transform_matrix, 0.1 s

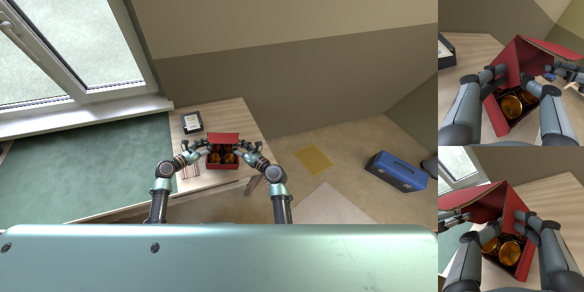R 508 -81 151, 79 53 -31, 45 -84 -30, 10, tips 0 -15 145, 12 13 147, -12 12 146. L 509 57 152, 71 -66 -26, -57 -75 34, 13, tips 0 15 146, 12 -15 147, -12 -16 146. Base. Head 0 57. Camera 127 7 737, 53 0 -85, 0 -100 0
right matrix: 0.421 0.447 0.789 0.508 -0.103 -0.841 0.531 -0.081 0.901 -0.305 -0.309 0.151; gripper: 0.010; thumb: 0.000 -0.015 0.145; index: 0.012 0.013 0.147; middle: -0.012 0.012 0.146
left matrix: 0.419 -0.568 0.708 0.509 0.096 -0.747 -0.657 0.057 0.903 0.344 -0.259 0.152; gripper: 0.013; thumb: 0.000 0.015 0.146; index: 0.012 -0.015 0.147; middle: -0.012 -0.016 0.146
base: 0.000 0.000 0.000
head: 0.001 1.001

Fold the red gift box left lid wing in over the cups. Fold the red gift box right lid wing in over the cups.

right matrix: 0.300 0.475 0.827 0.499 -0.096 -0.848 0.521 -0.080 0.949 -0.236 -0.209 0.137; gripper: 0.000; thumb: 0.000 -0.010 0.143; index: 0.012 0.009 0.146; middle: -0.012 0.010 0.145
left matrix: 0.298 -0.604 0.739 0.500 0.091 -0.753 -0.652 0.055 0.950 0.261 -0.170 0.137; gripper: 0.000; thumb: 0.000 0.007 0.143; index: 0.012 -0.008 0.144; middle: -0.012 -0.011 0.144
